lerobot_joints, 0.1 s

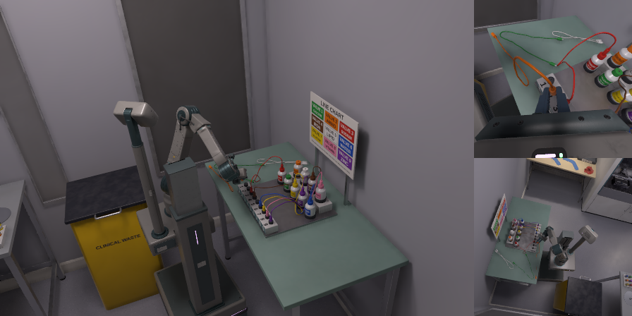R joints 66 22 -90 130 -117 -86 22, -100 -317 151, 50 -52 -70, -53 -82 23, 13. Torso joints 427. Base. Camera -1606 340 1295, 78 -33 -53, -44 -89 -9
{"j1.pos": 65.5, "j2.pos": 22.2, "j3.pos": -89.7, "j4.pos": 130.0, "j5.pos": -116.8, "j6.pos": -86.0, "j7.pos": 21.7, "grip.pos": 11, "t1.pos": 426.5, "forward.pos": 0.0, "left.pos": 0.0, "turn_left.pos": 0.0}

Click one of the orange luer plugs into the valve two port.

{"j1.pos": 61.3, "j2.pos": 23.5, "j3.pos": -94.6, "j4.pos": 133.6, "j5.pos": -112.8, "j6.pos": -83.4, "j7.pos": 27.7, "grip.pos": 0, "t1.pos": 426.5, "forward.pos": 0.0, "left.pos": 0.0, "turn_left.pos": 0.0}
